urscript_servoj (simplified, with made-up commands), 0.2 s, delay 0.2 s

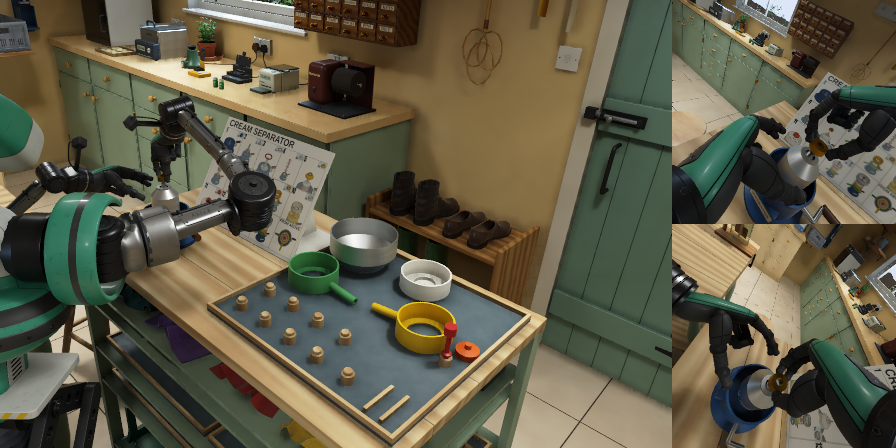R joints 104 60 -72 102 88 -74 14, 560 -205 184, -1 1 -100, 87 49 0, 22, tips 14 26 124, 24 65 125, 6 62 125, -10 43 56, -22 42 51. L joints 53 9 -43 106 26 -59 87, 552 -152 147, 8 -89 -45, -100 -9 0, 90, tips 15 5 124, 24 -100 125, 6 -99 125, -10 -40 66, -22 -39 60. Torso joints 193. Base. Camera -787 -567 738, 89 -6 -45, -4 -100 5
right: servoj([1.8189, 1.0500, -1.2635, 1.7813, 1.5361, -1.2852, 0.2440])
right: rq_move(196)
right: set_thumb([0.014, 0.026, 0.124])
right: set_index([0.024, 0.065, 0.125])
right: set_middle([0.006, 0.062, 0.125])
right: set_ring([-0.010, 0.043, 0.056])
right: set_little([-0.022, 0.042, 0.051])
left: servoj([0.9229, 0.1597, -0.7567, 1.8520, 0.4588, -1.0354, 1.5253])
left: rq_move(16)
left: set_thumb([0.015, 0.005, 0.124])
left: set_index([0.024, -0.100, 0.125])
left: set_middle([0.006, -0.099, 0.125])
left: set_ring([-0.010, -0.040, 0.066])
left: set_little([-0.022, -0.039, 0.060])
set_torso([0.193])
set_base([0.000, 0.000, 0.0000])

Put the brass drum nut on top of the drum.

right: servoj([1.7973, 1.0610, -1.2716, 1.7955, 1.5273, -1.2548, 0.2489])
right: rq_move(237)
right: set_thumb([0.015, 0.042, 0.120])
right: set_index([0.022, 0.054, 0.122])
right: set_middle([0.006, 0.055, 0.123])
right: set_ring([-0.011, 0.042, 0.056])
left: servoj([1.0073, 0.1606, -0.9070, 1.7586, 0.4078, -0.9384, 1.6675])
left: rq_move(18)
left: set_little([-0.021, -0.039, 0.059])
set_base([0.000, 0.000, 0.0005])
